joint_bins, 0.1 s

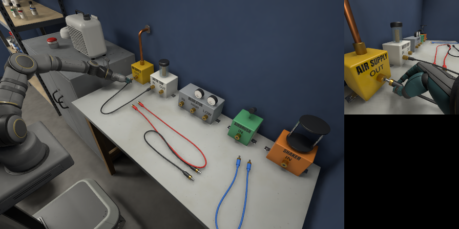R joints 126 -63 134 75 153 -34 -25, 664 126 40, 73 8 -68, 13 -99 2, 3, tips 14 29 105, 13 51 106, 5 37 53. Torso joints 465. Base. Camera 123 -667 651, 56 46 -69, 66 -75 3

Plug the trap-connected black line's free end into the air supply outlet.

130 128 129 126 128 127 126 0 128 128 128 128 128 128 128 128 128 128 128 128 128
